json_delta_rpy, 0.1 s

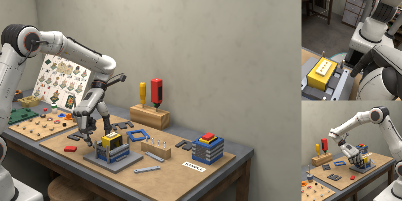R 493 -50 880, -1 -28 -96, -100 5 0, 45, tips 21 21 177, 21 112 178, 9 62 105, -14 57 94, -30 55 85. Base. Camera -414 -1049 1496, 73 59 -33, 62 -78 -2

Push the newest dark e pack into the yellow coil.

{"arm": {"position": {"x": -0.9, "y": -5.2, "z": -0.3}, "rotation": {"roll": 0.3, "pitch": 0.0, "yaw": -0.1}, "grip": 0.30, "little": {"little_x": 0.7, "little_y": 0.0, "little_z": -1.0}}}
